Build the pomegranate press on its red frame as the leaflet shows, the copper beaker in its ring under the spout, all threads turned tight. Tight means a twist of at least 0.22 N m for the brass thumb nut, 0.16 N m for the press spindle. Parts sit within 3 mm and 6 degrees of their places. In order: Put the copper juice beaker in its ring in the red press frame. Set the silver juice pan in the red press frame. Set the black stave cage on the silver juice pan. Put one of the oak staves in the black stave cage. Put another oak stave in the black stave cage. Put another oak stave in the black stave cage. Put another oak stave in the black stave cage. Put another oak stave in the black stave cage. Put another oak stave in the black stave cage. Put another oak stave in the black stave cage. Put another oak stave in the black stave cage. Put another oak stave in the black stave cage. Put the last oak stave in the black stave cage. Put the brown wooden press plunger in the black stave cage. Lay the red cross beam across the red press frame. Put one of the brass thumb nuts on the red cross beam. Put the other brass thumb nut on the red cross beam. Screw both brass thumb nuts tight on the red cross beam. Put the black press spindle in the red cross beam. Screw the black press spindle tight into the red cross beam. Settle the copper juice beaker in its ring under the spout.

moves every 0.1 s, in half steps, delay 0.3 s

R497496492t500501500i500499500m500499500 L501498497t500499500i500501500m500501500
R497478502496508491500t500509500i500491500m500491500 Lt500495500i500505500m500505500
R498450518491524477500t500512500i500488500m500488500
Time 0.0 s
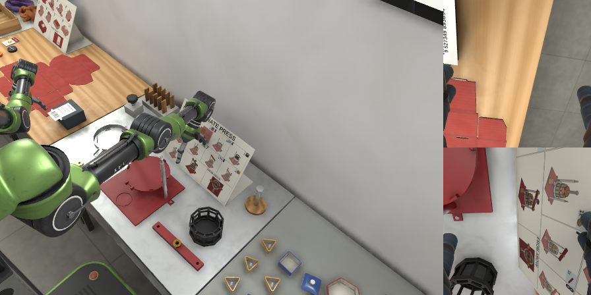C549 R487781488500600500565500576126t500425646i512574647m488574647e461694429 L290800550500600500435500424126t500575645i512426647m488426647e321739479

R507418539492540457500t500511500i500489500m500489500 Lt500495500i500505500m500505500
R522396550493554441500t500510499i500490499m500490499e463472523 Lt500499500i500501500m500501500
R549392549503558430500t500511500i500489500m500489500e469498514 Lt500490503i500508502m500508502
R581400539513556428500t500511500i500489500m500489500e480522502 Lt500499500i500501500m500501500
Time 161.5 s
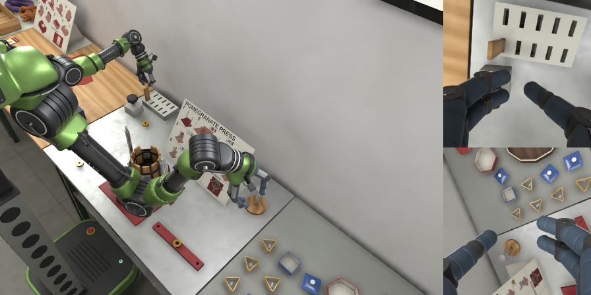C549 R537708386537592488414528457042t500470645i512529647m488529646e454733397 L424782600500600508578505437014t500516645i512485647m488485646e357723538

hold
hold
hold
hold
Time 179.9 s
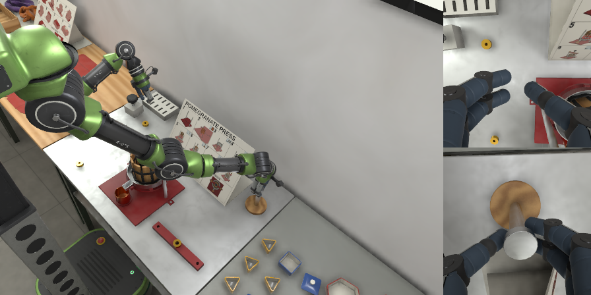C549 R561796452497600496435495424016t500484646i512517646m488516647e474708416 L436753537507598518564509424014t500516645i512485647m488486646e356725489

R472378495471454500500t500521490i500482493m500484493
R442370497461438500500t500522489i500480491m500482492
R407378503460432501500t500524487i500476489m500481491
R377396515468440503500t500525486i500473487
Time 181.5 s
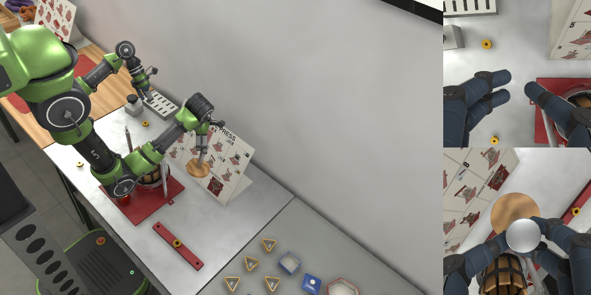C549 R496750468506599484499484401003t500490642i512519648m488501642e433728411 L436753537507598518564509424014t500516645i512485647m488486646e356725489

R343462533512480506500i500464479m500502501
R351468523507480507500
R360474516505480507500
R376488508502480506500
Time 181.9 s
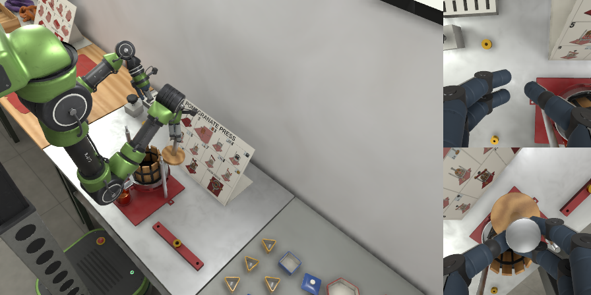C549 R471743476504600493510493401003t500490642i512519648m488501642e423730405 L436753537507598518564509424014t500516645i512485647m488486646e356725489

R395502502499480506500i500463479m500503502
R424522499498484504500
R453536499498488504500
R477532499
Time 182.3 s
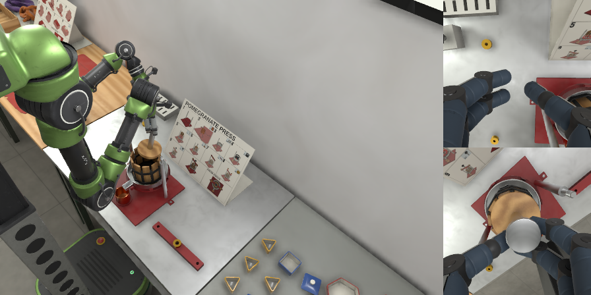C549 R448740478503600496521495402003t500490642i512519648m488502642e417730399 L436753537507598518564509424014t500516645i512485647m488486646e356725489

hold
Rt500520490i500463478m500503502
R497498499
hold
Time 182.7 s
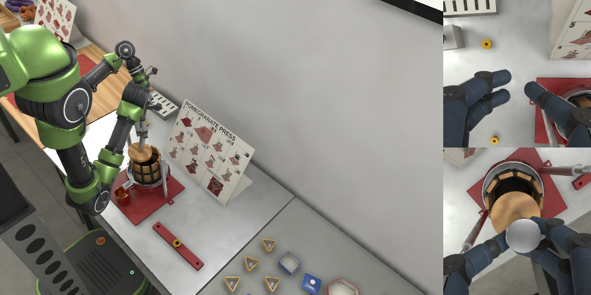C549 R441745478501600495528494404004t500490642i512519648m488502642e415730395 L436753537507598518564509424014t500516645i512485647m488486646e356725489

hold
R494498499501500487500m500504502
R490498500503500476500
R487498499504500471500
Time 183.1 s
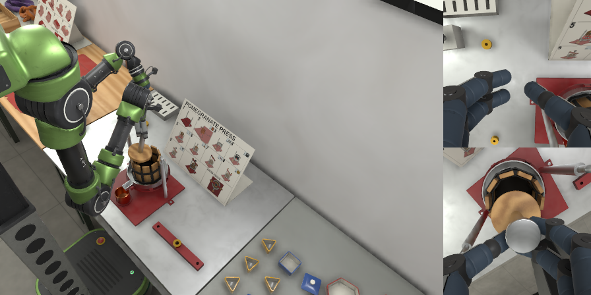C549 R440745478501600495528495404004t500490642i512519647m488502643e415730394 L436753537507598518564509424014t500516645i512485647m488486646e356725489

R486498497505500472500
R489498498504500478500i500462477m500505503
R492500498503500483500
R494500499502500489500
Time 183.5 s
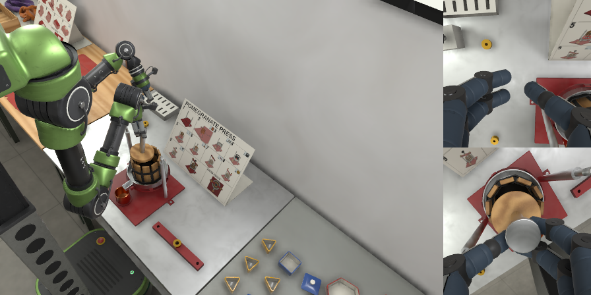C549 R440745478513599496527493404004t500490642i512519647m488502643e414730391 L436753537507598518564509424014t500516645i512485647m488486646e356725489

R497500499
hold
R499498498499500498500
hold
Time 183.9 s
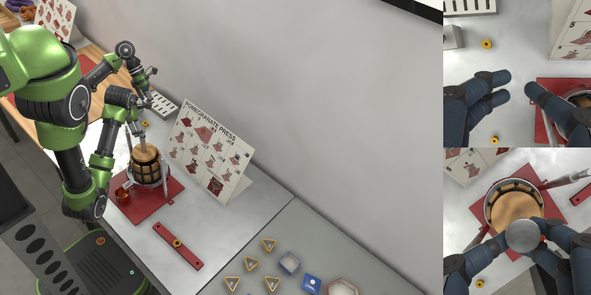C549 R439746478522597498526492404004t500490642i512519647m488502643e414729388 L436753537507598518564509424014t500516645i512485647m488486646e356725489

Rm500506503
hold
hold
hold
